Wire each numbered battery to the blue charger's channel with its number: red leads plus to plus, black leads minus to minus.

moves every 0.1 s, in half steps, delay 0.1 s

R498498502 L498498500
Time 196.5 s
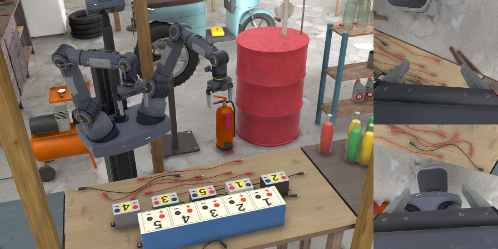C532 R430729664500600500415500447110e356672691 L528746701500600500585500553110e483677765

R498494500 L498492500
R498480500e500482500 L498478502e500482500
R496464501e500464500 L498462502e500464500
R496456503e500454500 L496456503e500454500
R498462502e500456500 L496462501e502458498
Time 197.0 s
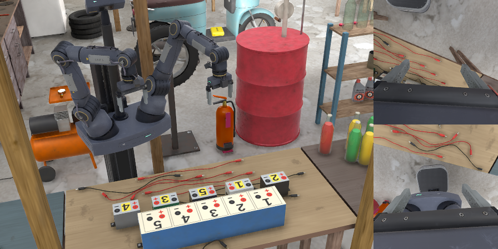C532 R430724664500600500415500447110e356668691 L528741701500600500585500553110e483673765

R498472500e502470500 L498472500e502470498
R498490500
hold
hold
hold
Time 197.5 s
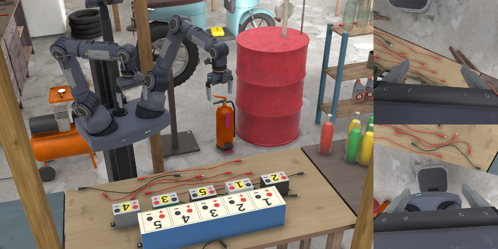C532 R430719664500600500415500447110e356662691 L528737701500600500585500553110e483667765

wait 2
B502502498
B508507492
B518514483
B529522473
B538528465
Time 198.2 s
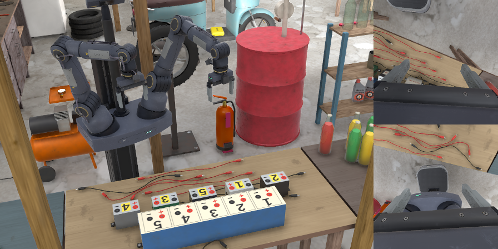C532 R431719662500600500414500449110e359662690 L530736697500600500586500551110e488667761

B545533459
B550536455
B553538451
B553538451
B549536454
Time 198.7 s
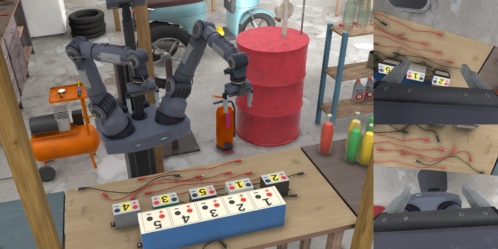C532 R445719645500600500407500462110e377662685 L548737665500600500593500538110e515667735

B545533458
B539529463
B530523471
B520516481
B510508491
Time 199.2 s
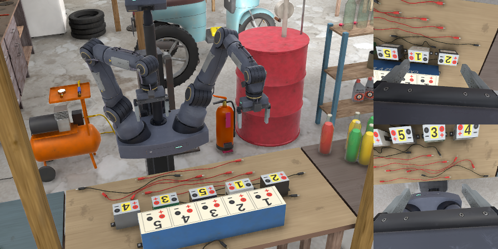C532 R454719629500600500403500475110e393662678 L559737635500600500597500525110e537667708

hold
hold
hold
hold
R480516503503492506460 L483514505504508497460
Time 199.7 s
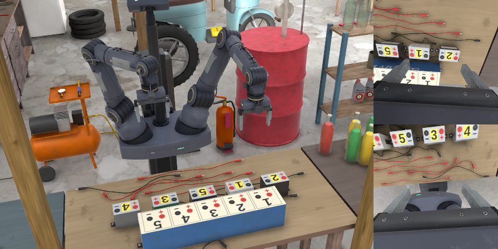C532 R455719627500600500403500478110e395662677 L560736630500600500597500522110e539667705

R459534508507486509460 L462526514505518495460
R437552514510478513460 L443538521509528493460
R425562514513474516500 L433546525511532492500
R421568514515472518460 L429552523513536492500
R421568512515470520460 L429554523513536492460
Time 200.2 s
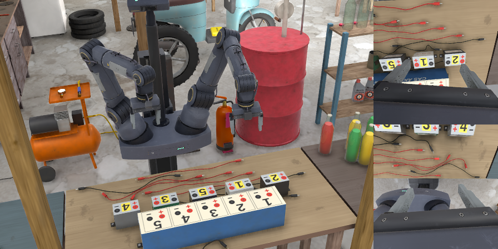C532 R444729629490599506407493464087e392663677 L550744633505600506600495505099e538667705

R421568514513470520460 L429554523513536492460
R423566514513472520500 L429552525513536492467
R423566514515472518500 L429552525513536492500
R421566512515470518500 L431552523513536492500
R419568511513470520500 L431552523513536492500
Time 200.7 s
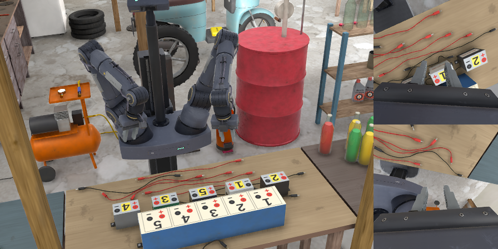C532 R426746631472595514420485441033e391663676 L533758638515598514596489474037e536667699

R421568510513470520500 L429552523513536492500
R423566512513472518500 L431552523513534492500
R425564512513472518500 L431552523513534492500
R423566510513470520500 L428554521511536492500
R423564510513470520500 L430552521511536492500
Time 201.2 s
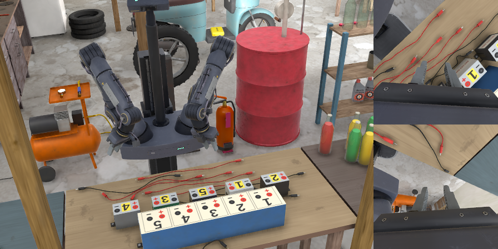C532 R403766634451586515444483419033e393664670 L513773644530594519579487440037e529670685

R423566510515470518500 L431552523513536492500
R423566510515470518500 L429552523513536492500
R425564510513472518500 L430552521513534492500
R425566510513470520500 L428554521513536492500
R424566508513470520500 L430554519513536492500
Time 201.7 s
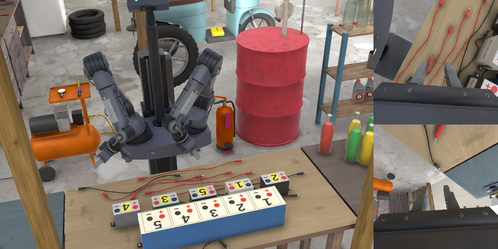C532 R384782636435575511468487406033e399670656 L496786649541589518558489419037e514677667

R426564507513472518500 L432554519513536492500
R428566507513472518500 L432556519513536492500
R436568506513472518500 L436558520511534492500
R456560505510478513500 L456554515509528495500
R476546502505486507500 L475546508506518497500
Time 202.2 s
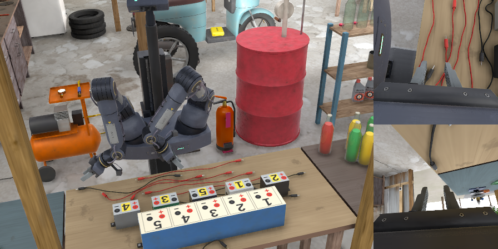C532 R363802638420560500498498400033e409688631 L477802654555583512525497403037e491691654

R492524501 L490526504502508500500
R498508502 L498510502
hold
R502498502
hold
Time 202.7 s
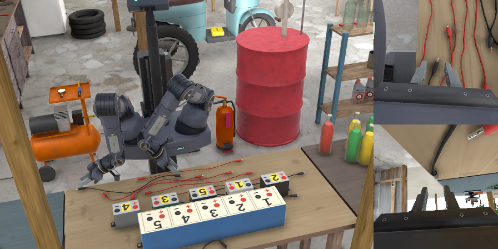C532 R360808638418558497504500400033e411698624 L473809655557582509516500401037e484696651

hold
L501498504
R502496502
R502496502500498502500
L502498502
R503498504500500500500
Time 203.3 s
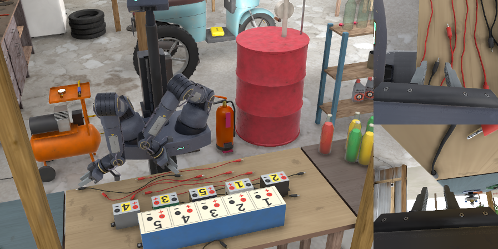C532 R360808638418557496505500400033e411697624 L473809655557582509516500401037e484696651

hold
R500506502 L500506502
R498520502 L500522502
R498530502 L502530502
R500528502 L502528502e496526484
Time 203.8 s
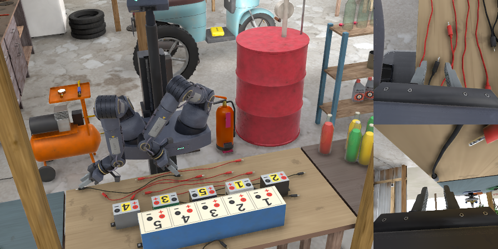C532 R360811638418558497504500400033e411700623 L473812655557582509517500401037e483697651

R501520504500500500467 L500520502500500500463e498520488
R500514502 L500514502
R500508502 L500508502
hold
hold
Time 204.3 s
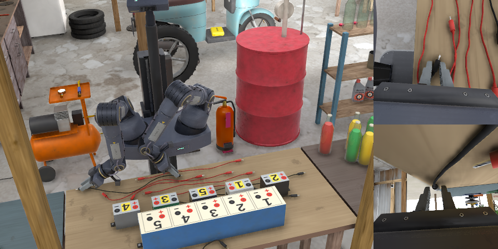C532 R360815638418558497504500400023e412706620 L473816655557582510517500401016e482702648

hold
hold
hold
hold
hold
R501498504
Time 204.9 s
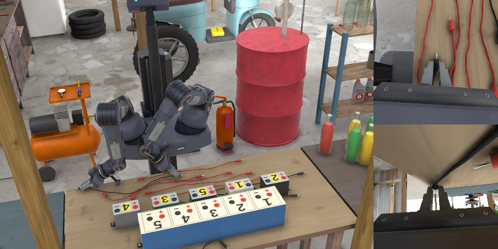C532 R360815638418558497504500400011e412706620 L473816655557582510517500401010e482702648

hold
hold
hold
R512478498499500496500 L501478494499500504500
R527456494499500492500 L501456482495498509500
R556448481499500480500 L511444464491494520500
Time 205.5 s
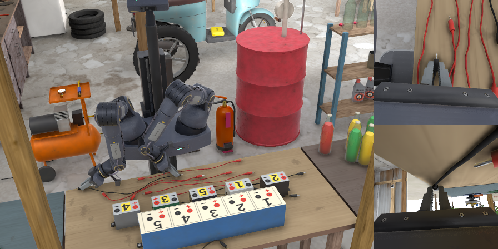C532 R360815638418558497504500400011e412704621 L473816655557582510516500401010e483700649

R579452472499502470500 L518446445486490528500
R593458463498502464500 L526452431483488533500
R597464461498502462500 L527456427483490533500
R597468459500502462500 L529458427483490533500
R597466459500502462500 L529458425483490533500
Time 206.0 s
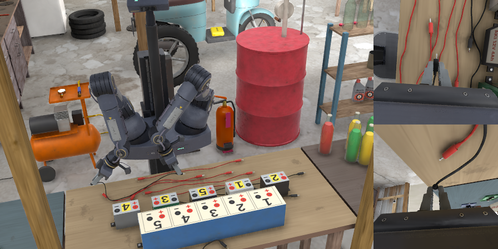C532 R380802630437577497503498400011e405680640 L477801640534594502525493403010e505687655

R599466460498502464500 L527458425483490533500
R599466460498504464500 L527458425483488533500
R601466458500504462500 L529456425483488533500
R597466459500502462500 L529458425483490533500
R597466461498502462500 L527458425483490533500
